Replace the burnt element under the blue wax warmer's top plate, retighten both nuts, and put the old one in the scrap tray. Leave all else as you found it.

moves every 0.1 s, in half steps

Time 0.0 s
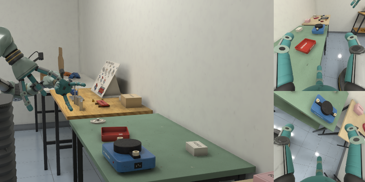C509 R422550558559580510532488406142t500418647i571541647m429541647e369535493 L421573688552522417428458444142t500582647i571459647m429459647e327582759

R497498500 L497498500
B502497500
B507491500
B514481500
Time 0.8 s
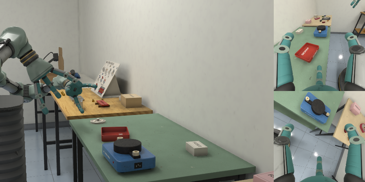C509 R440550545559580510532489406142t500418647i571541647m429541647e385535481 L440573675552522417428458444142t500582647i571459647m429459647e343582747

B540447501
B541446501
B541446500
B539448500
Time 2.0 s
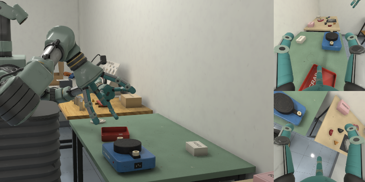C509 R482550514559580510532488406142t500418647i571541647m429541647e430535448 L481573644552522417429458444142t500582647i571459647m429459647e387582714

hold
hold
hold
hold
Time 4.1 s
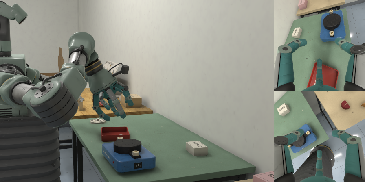C509 R489560526547588507434540436080t500446647i539523647m461523647e452539460 L483577627548561437427489433081t500554647i539477647m461477647e409565712

R516524533537580518500t500509500i489494500m511494500e539500531 L503504459535508505500t500491500i489506500m511506500
R516524533537582518500t500511500i489494500m511494500e535500529 L503506459535508507500t500490500i489506500m511506500
R514528534534582517500t500512500i489494500m511494500 L503508459535508507500t500488500i489506500m511506500
R516528533533584519500t500512500i490494500m510494500e536502533 L503508459534510510500t500488500i490506500m510506500
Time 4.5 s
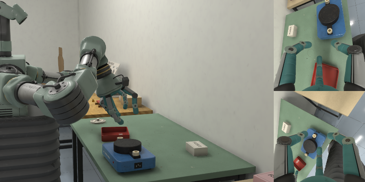C509 R492564531541591505411541478057t500456647i529517647m471516647e458539466 L484579621544573448424499435058t500544647i529483647m471484647e422557706

R516530533530584518500t500512500i495497500m505497500 L503510459534510510500t500487500i495503500m505503500
R517530535530584518500t500513500i496498500m504498500 L503510459532510511500t500487500i496502500m504502500
R515534536528586519500t500504500i498499499m503499499e531506534 L503512459531510513500t500496499i494503498m506503498
R515536536524586520500t500509497i486492494m514492494e530504533 L503512459529512514500t500486494i481511490m519511490
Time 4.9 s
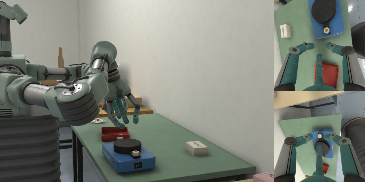C509 R495570537532595504410529532036t500471647i521512647m479512647e464542472 L485581614536585462420507440036t500529647i521488647m479488647e434547696

R517536535522588521500t500504500i499499500m501500500e530502535 L503512459530512515500t500496499i497502499m503502499
R517538535519588521500t500509497i491495496m508495496e532510541 L503512459529514516500t500487496i488507494m512507494
R517540535518588522500t500516494i485491491m515491491e531520544 L503514459527512518500t500503503i510494505m490494505
R517542535513588522500t500500501i505503502m495503502e530520543 L506514459527512518500t500502502
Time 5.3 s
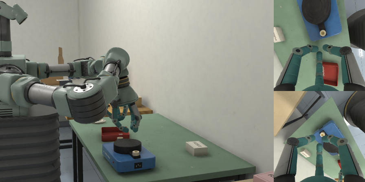C509 R499578543519598502442510581013t500482644i511506642m489506642e469542478 L486585606523595477414509449012t500519644i510494642m490494642e444539683

R517544535511588522500t500495503e529526545 L504516460525512519500
R516544533508584521500e527520545 L504514460524514520500
R514540530504574519500e523522540 L502516462522514521500
R511534526502562516500e519520533 L503516463522512521500
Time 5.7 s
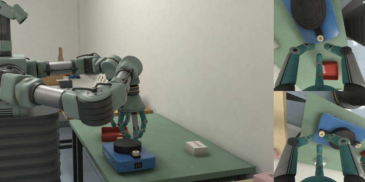C509 R502587549506600500489500599029t500477647i520511647m481512647e474546485 L487588599510599491410505457030t500523646i520488647m480488647e451533668

R507526520501546512500m499500500e514520527 L503514469517510517500
R505516514501532509500e509518520 L501508477512508514500
R500506507501518504500 L499502488
hold
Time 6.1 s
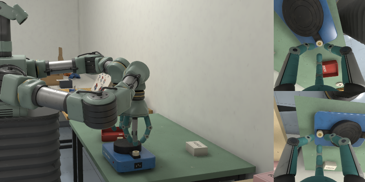C509 R503591552500600500513500599031t500477647i520512647m480512647e476549489 L487591595500600500407500462030t500523646i520488647m480488647e454531658

hold
L497498502
hold
hold
hold
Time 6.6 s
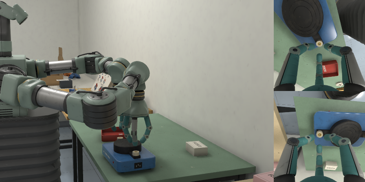C509 R503591552500600500513500599031t500477647i520512647m480512647e476549489 L487591595500600500407500462030t500523646i520488647m480488647e454531657

R497496502
R497494502 L495496503
hold
hold
hold
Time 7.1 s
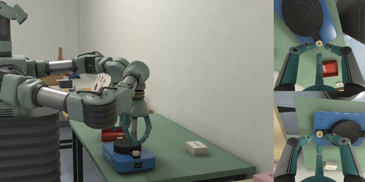C509 R503591552500600500513500599031t500477647i520512647m480512647e476549489 L487591595500600499407500462030t500523646i520488647m480488647e454531658

R496508501 L497508500
R496520501 L497522500
R496536501 L497538500
R497546500 L497546500502500499500
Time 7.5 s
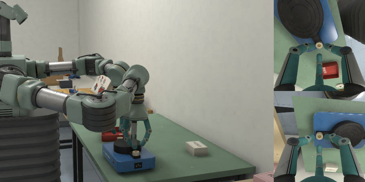C509 R503595552500600500513500599031t500477647i520512647m480512647e475551489 L487595595500600500407500462030t500523646i520488647m480488647e454533658

R498544501 L496546501
R497538500 L496536501
R497520502 L497522502500500500500
hold
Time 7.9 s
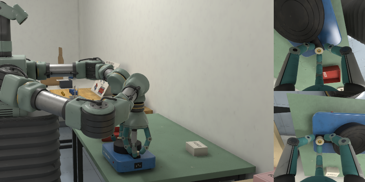C509 R503601552500600500513500599030t500477647i520512647m480512647e474556489 L487601595500600500407500462030t500523646i520489646m480488647e454537657

R497498502
L497500502
Li501500500
Rt500504500i496498500m504498500 Lt500496500i497502500m504502500
R498496501500496500500t500505500 L498496501500496500500i496502500m505503500
R498494501500492500500t500505500i496497500m504498500 L498494501501492502500t500496500
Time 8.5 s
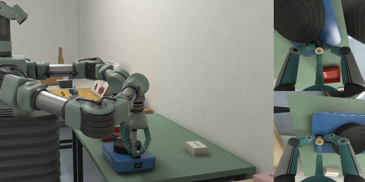C509 R502601552500600500513500599025t500480647i518511647m482511647e474556489 L487601595500600500408500462025t500521646i518490646m482490647e454537657

R497494500500490500500t500505500i495497500m501500500 L497494500501490502500t500495500i496502500m505503500
R496494501500488500500t500505500i495497500 L497494500500488500500i496502500m500500499
R496494501499482498500t500503500i500500499 L497494500499480498500t500501500i496502500m500500499
R497496500499470498500t500507496i490493494m512493494 L497496500499470498500t500493496i491505495m512507493
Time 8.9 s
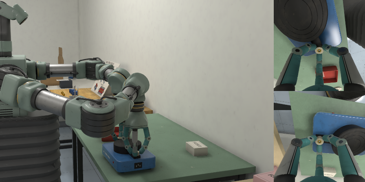C509 R502601552500600500505500600022t500483647i515510648m481511647e475555488 L487601595500600500411500455022t500518647i515491647m483490647e454537657

R498496501500452500500t500515491i481487487m522487487 L498496501500452500500t500487493i484509490m521513489
R498496501500434500500t500521487i474483481m529484481 L498496501500436500500m519511490e500520497
R498494501500418500500t500520489i475484482m527485482 L497496500500418500500t500488494i483508490m519512489
R498494501500406500500 L496496501500406500500t500486493i482507489m519513488
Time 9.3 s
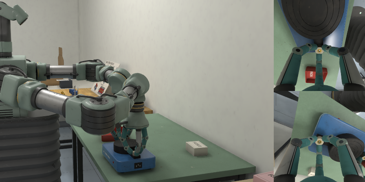C509 R502601552500600500470500595017t500485646i514509646m484509646e475553488 L487601595500600500432500426018t500516645i515493646m485490647e454540657

R497494502500404500500t500519489 L496494501500402500500t500485493i479509488m522515486
R497494502502410499500 L496496501500410500500t500483491i477510485m524516483e499528496
R497494502500438497500 L496496501499438498500t500481490i474511483m526518481
Lt500482490
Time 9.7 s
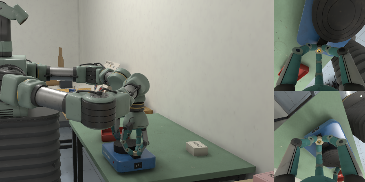C509 R503601551500600500426500567017t500485646i514509646m484509646e475548487 L487601595499600500479500402017t500515645i515493646m485489646e454544657

hold
hold
hold
R497494502500478500500t500517491i479486486m524489486 L496494501500478500500t500485492i477508486m523517484
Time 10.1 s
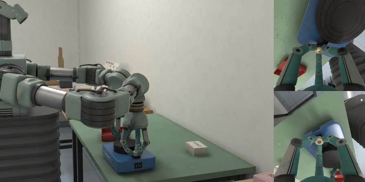C509 R503601552500600500423500564017t500484646i514509646m484509646e475548487 L487601595500600500483500401017t500515645i515493646m485490646e454545657

R497492502500454500500t500515492i482488488m521490488 L497494500500452500500t500487494i480506489m520516487
R498492501500424500500t500514493i484489490m519491490 L497494500500422500500t500489494i481505490m518515488
R497492502500404500500t500513494i485490491m518492491 L497494500500400500500t500490495i483504491m517514489
R497492502500384500500t500512494m517492491 L497494500500380500500i484504492m517513490e499532491
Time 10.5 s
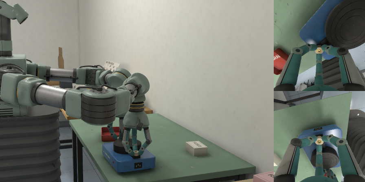C509 R503601552500600500405500530018t500484646i514509646m484509646e475546487 L487601595500600500523500403018t500516645i514492646m485490647e454547657

R498494504500370500500i486491492m516493492 L498494501500364500500t500491495m516513490
R498494504499362498500t500511494m516494492 L498494501500356497500t500491496i485504493
R498494504499360498500i487491493 L498494501500354497500t500492496e497542485
R496494505499364498500t500511495m515493493 L498494501500356497500m516512490
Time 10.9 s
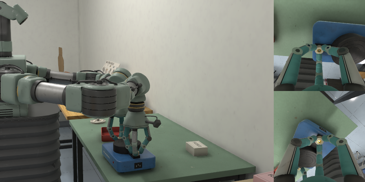C509 R503601552500600500412500452018t500484646i515508646m484510646e475541487 L487601595500600500588500452018t500516645i514492646m484490647e453553656

R495494503500368500500m514493493 L498494501500360500500
R495494503500370500500i486492492 L498494501500364500500i485504493m515512491e498520490
R495494503500370500500m513492493 L498494501502366499500e500506493
R495494503500372500500 L498494501502366499500t500492497e501500494
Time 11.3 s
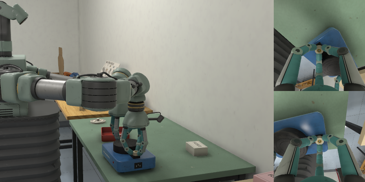C509 R503601552500600500473500404019t500484646i516508647m485510646e475536487 L487601595499600500594501533018t500516645i515492646m485490647e453558654

R495494503500372500500 L498494501500366497500e502498496
R495494503500372500500 L498494501500366497500e500500497
R494494502500372500500 L498494501500366497500e500500497
R494494502500372500500 L498494501500364500500e502496496
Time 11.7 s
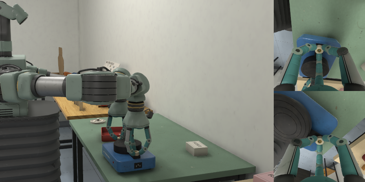C509 R503601552500600500548500413019t500484646i515509647m484510647e476533488 L487601595500600500541500591018t500516646i515492646m485490647e453558654

R494494502500372500500 L498494501500364500500
R494494502500370500500 L498494501500364500500e500500497
R494494502500370500500 L498494501500366497500e500500497
R494494502500372500500 L498494501500368497500i486502493m516511491
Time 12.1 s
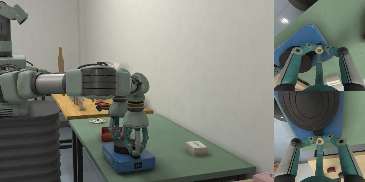C509 R502601552500600500593500463019t500484646i515509646m484510647e475529488 L487601595499600500471500596018t500516646i515492646m484491647e453559654

R493494500499388498500 L498496501500382497500e499506496
R494494502500410500500 L498496501500404500500e500498497
R496494501500442500500 L500494503500438500500
R496494501
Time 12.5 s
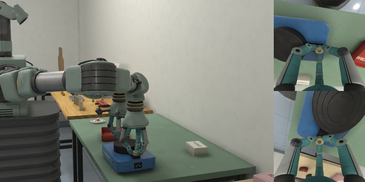C509 R502601552500600500595500530019t500485646i515509646m483510647e475526489 L487601595500600500415499553018t500516646i514492646m484491647e453559654

hold
hold
L497498502500500500500
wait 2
Rt500509496i487491493 L497496502
Lt501492496i488504494m516510491
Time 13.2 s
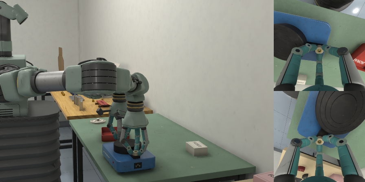C509 R502601552500600500594500534019t500484646i515509646m484510647e475526488 L487601595499600501413499549018t500516646i514492646m484491647e453559654

R497494502500504500500t500504498i494496497m507496497 L497496502499506498500t500496498i494501497m508505496
R498494501500512500500t500500499i501500500m499500500 L498494501499514498500t500501500i500499500m499500500
R500492500500538500500t500499500i501501500m499501500 L498492501499538498500t500502500i501499500m499499500e503480505
R500490500500572500500t500498500i502501500m498501500 L500490500500570500500t500503500i502499500m498499500e506462505
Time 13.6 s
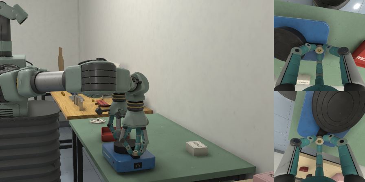C509 R502600552500600500598500521022t500482646i516510647m482511647e475527488 L487600595500600500420500561022t500519646i516491646m482490647e453558654

R502490499500606500500t500497500i503502500m497501500 L500490500500604500500t500503500i503498500m498498500
R500492500500628500500 L500492500500628500500
R500494500500640500500i502501500m499500500 L498496501500642500500i502499500
R498496501500646500500t500498500 L497498502500646500500t500501500
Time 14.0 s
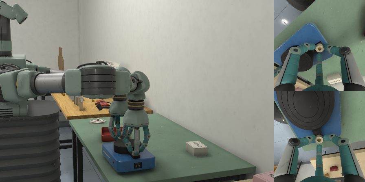C509 R503599552500600500585500447028t500480646i519512647m480512647e475529488 L487600595500600500485500599027t500521646i518489646m481488647e454550656

R497496502500646500500 L496498501500648500500t500501500m500500499
R497498502500648500500t500498500 L496496501500646500500i501500500
R496496501500648500500 L497496502500646500500t500501500
R497498500500648500500 L497496502500646500500e502470499
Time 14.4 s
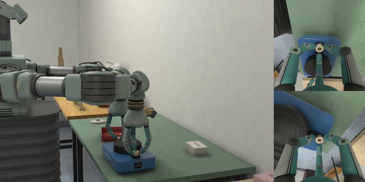C509 R503599552500600500522500403029t500478646i519512647m480511647e475533487 L487599595500600500559499581028t500522646i519489646m481488646e454542657

R497496500500646500500 L497498502501648502500
R498498501500646500500 L498498501501648502500
R498496501500648500500 L498496501500648500500
R498498501500648500500 L498496501498646501500
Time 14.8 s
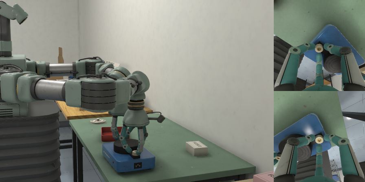C509 R503599552500600500429500429029t500478646i519512647m480511647e475538487 L487600595500600501600500492029t500522646i519489646m481488646e454536657

R497496502500648500500 L496496501498646501500
R497498502500646500500 L496498501500646500500
R497496502500646500500 L497496502500648500500e499480496
R496498501500648500500 L497498502500648500500
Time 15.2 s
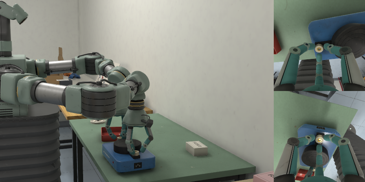C509 R503599552500600500401500511029t500478646i519512647m480511647e475543487 L487599595500600501557500418029t500522646i519489646m481488646e454531656

R497496500500648500500 L498496501500648500500
R498498501500648500500 L498498501500648500500
R498496501500646500500 L497496500500648500500
R497498502500646500500 L496498501498646501500
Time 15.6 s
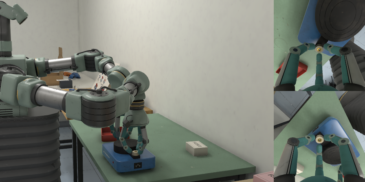C509 R503599552500600500446500584029t500478646i519512647m480511647e475548488 L487599595500600501471501404029t500522646i519489646m481488646e454527655

R497498502500646500500 L496498501498646501500
R497498502500648500500 L497498502500646500500
R498500501500638500500 L498500501500638500500
R497502500500624500500 L498500501500624500500
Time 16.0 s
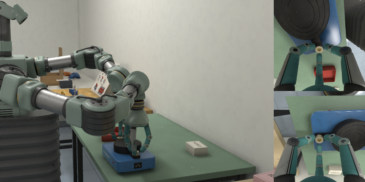C509 R503600552500600500530500595029t500478646i519512647m480511647e475554489 L487600595500600500408500460029t500522646i519489646m481488646e453523654

R497502500500588500500 L498502501500588500500
R498500501500548500500 L497500502500548500500
L497498502500518500500
Ri501500500
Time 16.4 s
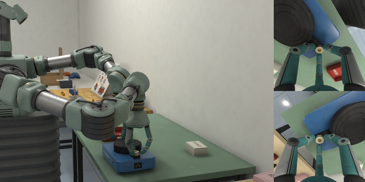C509 R503600552500600500557500582029t500478646i519511646m480511647e475557489 L487600595500600500401500490029t500522646i519489646m481488646e453522654

R497496502 Li500499500
Ri500500501m502499499 Li499500500
R497498502500496500500t500504500i496498500m506497499 L498498501500496500500t500495500i496502500m503503500
R497500502500490500500 L497500500500490500500
R497500502500472500500t500504500i495498500m504498500 L497500500500472500500t500495500i496502500m504502500e503518500
